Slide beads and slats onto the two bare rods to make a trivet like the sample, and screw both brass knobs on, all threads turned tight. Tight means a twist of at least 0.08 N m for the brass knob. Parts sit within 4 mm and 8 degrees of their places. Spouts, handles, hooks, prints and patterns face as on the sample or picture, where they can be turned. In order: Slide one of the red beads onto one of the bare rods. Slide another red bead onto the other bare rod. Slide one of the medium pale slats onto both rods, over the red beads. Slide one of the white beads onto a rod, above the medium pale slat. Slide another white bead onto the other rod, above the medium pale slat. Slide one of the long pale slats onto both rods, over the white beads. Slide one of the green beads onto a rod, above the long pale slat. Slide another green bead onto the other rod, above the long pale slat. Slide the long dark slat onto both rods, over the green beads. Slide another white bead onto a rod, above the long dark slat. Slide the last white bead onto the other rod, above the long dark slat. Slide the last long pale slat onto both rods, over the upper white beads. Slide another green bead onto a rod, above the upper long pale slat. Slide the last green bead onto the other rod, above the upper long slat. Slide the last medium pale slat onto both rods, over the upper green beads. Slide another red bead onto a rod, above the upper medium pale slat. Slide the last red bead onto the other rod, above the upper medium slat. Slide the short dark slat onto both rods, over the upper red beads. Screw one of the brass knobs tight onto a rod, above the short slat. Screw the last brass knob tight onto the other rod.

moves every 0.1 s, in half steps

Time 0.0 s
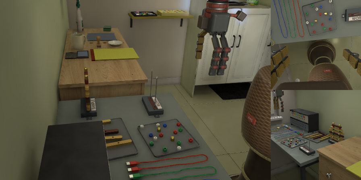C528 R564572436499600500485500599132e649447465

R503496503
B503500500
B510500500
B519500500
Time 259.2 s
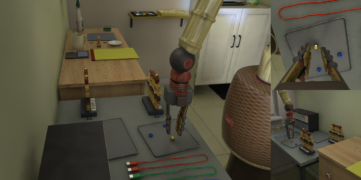C528 R543635434500600500401500486027e589473449

hold
hold
R501498502
R500498503
R501498504
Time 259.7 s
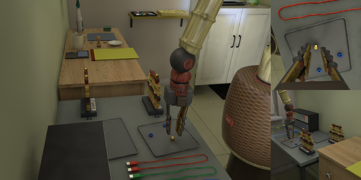C528 R543635434500600500401500486027e589473449

R501498504
hold
hold
R501504502
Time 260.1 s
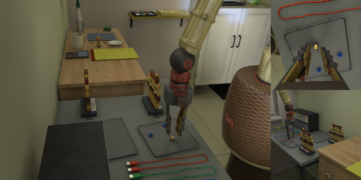C528 R543635434500600500401500486027e589473450

R501512502
R501524502
R501530502
R503526503
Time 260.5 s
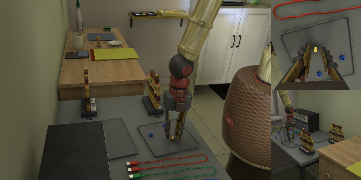C528 R543641434500600500401500486027e586477448

R501516502
R501506502
hold
hold
R503496503500500500474
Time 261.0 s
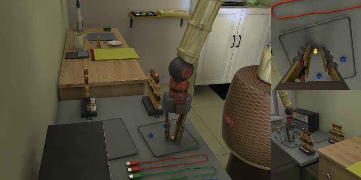C528 R543643434500600500401500486027e584479448

hold
R501498502
hold
hold
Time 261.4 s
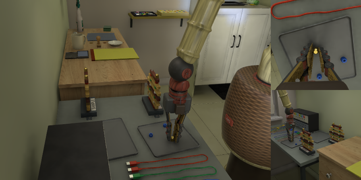C528 R543643434500600500401500486015e584479448

hold
hold
hold
hold
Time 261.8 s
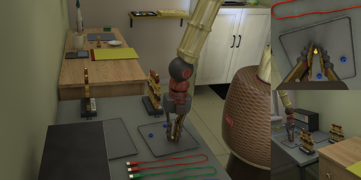C528 R543643434500600500401500486014e584479448

hold
hold
hold
R501482502
R501466502
